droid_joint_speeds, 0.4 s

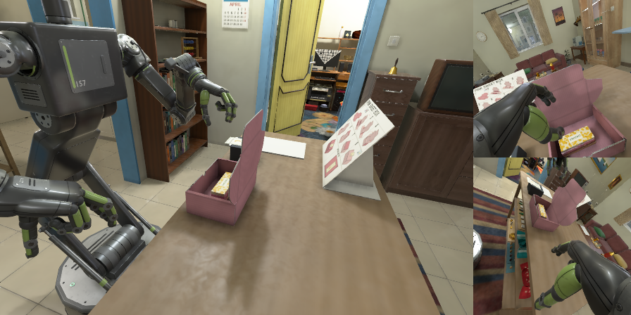R joints 7 69 -1 97 102 -72 -51, 412 -392 925, 5 7 -100, 57 82 9, 96, tips 15 -11 123, 23 104 125, 6 106 126, -10 40 66, -22 39 60. L joints 37 15 -31 122 15 -88 48, 501 45 1019, 30 -34 -89, -95 -1 -32, 54, tips 15 -12 124, 24 -81 125, 7 -81 125, -10 -40 66, -21 -39 60. Torso joints 418. Base. Camera 762 -591 1240, -26 85 -45, 95 32 5

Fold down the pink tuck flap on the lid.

[0.92, -0.56, -0.76, -0.03, -0.45, -0.27, 0.17, 0.35, 0.000, 0.038, 0.002, 0.000, -0.040, 0.002, 0.000, -0.042, 0.000, 0.000, 0.000, 0.000, 0.000, 0.000, 0.000, 0.28, -0.12, 0.04, -0.18, 0.11, -0.14, -0.05, 0.63, 0.001, -0.012, -0.001, -0.001, 0.012, 0.000, 0.000, 0.012, 0.000, 0.000, 0.000, 0.003, 0.000, 0.000, 0.001, 0.000, 0.000, 0.000, 0.000]
